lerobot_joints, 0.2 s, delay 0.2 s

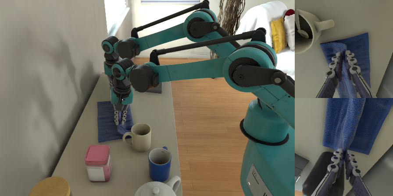R joints 34 56 114 -5 84 51, 614 -600 95, 3 -13 -99, 99 10 1, 7. L joints -43 59 111 0 80 -41, 586 -332 95, 13 -11 -99, 99 11 11, 8. Torso joints 158. Camera 540 405 677, -8 -84 -54, -99 10 -1
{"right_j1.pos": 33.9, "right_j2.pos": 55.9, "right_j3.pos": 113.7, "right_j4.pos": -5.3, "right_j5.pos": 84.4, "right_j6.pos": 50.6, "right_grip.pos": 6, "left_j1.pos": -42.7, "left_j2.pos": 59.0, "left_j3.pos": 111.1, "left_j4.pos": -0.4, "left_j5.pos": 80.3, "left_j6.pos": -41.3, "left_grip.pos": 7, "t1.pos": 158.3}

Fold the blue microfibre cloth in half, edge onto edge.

{"right_j1.pos": 30.7, "right_j2.pos": 68.4, "right_j3.pos": 111.3, "right_j4.pos": -6.5, "right_j5.pos": 83.0, "right_j6.pos": 54.0, "right_grip.pos": 6, "left_j1.pos": -39.4, "left_j2.pos": 69.8, "left_j3.pos": 110.3, "left_j4.pos": -0.3, "left_j5.pos": 77.8, "left_j6.pos": -44.6, "left_grip.pos": 6, "t1.pos": 158.3}
